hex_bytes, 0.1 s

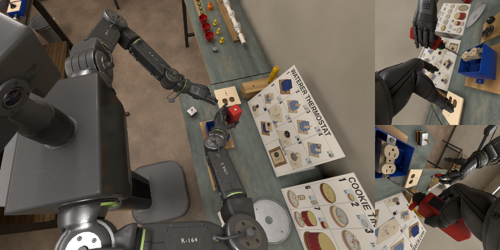R 145 719 347, 82 34 46, -53 14 84, 36, tips 17 10 105, 17 59 106, 2 57 106, -10 56 102, -24 83 88. L 43 773 460, 44 89 15, -82 33 47, 81, tips 13 10 103, 20 -86 105, 5 -90 105, -8 -34 55, -18 -33 50. Base. Camera 953, -5 92 40, 100 6 0

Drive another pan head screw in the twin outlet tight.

81080480B800800800BDC800800800800800800800800800800800800800800800800800800800800800004800800800800800800800800800800800800800800800800800800
